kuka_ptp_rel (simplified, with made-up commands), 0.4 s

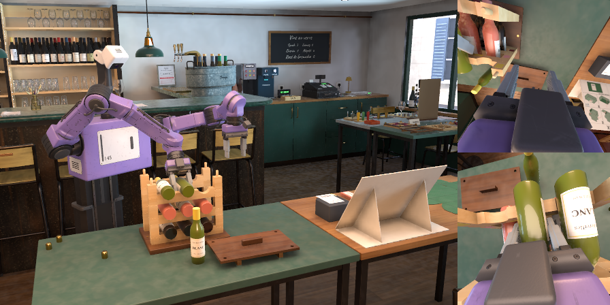R joints 136 -13 51 96 81 73 -81, 501 46 1006, 57 -24 -79, -40 -92 -1, 53. L joints 105 42 93 75 -33 -133 -121, 581 261 1123, 0 0 -100, 41 91 0, 61. Torso joints 760. Base. Camera 1741 -942 1507, -69 69 -22, 71 70 -2

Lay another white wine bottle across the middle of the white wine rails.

R: PTP_REL {A1 -0.30, A2 0.02, A3 -0.10, A4 -0.15, A5 0.04, A6 -0.10, A7 -0.07}
R: GRIP(68.4)
L: PTP_REL {A1 -0.06, A2 -0.12, A3 0.01, A4 -0.22, A5 -0.04, A6 0.00, A7 -0.10}
